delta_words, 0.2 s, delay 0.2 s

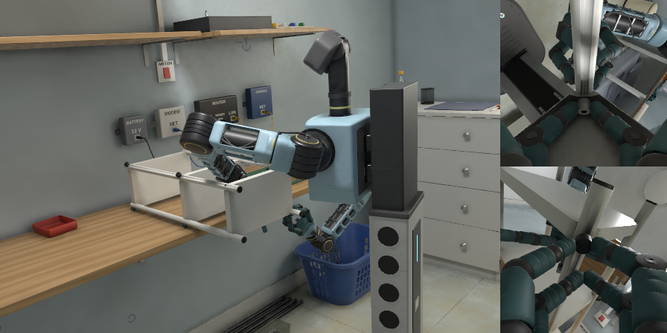R 96 540 1542, -54 -72 -43, 71 -66 23, 12, tips 18 -14 130, 19 14 131, -19 5 128, -19 -6 128. L 66 512 1518, 75 63 20, 48 -73 49, 112, tips 19 92 115, 19 -92 115, -19 -12 132, -19 13 133. Base. Camera 1346, -2 23 97, 100 8 0

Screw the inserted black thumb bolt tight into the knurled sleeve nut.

R left 7 down 14 near 12 tipnear 32 ccw 46 tipright 33 close 12t500513495i500480491m500489494r500512494 L right 0t500500500i500501501m500506498r500493497 B500500500
